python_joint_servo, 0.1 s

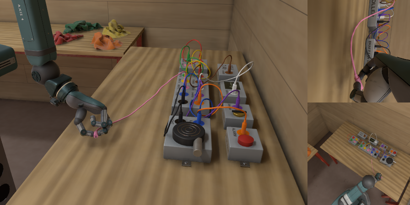R joints 100 43 133 -52 -60, -45 -485 32, -60 -40 -70, 56 -83 0, 1, tips 18 35 106, 18 58 107, 6 45 64. Torso joints 681. Base. Camera -618 -833 481, 85 27 -46, 30 -95 0
arm.servo_j([1.740, 0.743, 2.330, -0.913, -1.041])
arm.gripper.move(0.001)
arm.move_thumb(0.018, 0.035, 0.106)
arm.move_index(0.018, 0.058, 0.107)
arm.move_middle(0.006, 0.045, 0.064)
torso.move(0.681)
base.move(0.000, 0.000, 0.000)

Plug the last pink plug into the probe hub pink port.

arm.servo_j([1.736, 0.725, 2.336, -0.901, -1.039])
arm.gripper.move(0.000)
arm.move_thumb(0.018, 0.038, 0.105)
arm.move_index(0.018, 0.055, 0.106)
arm.move_middle(0.007, 0.045, 0.063)
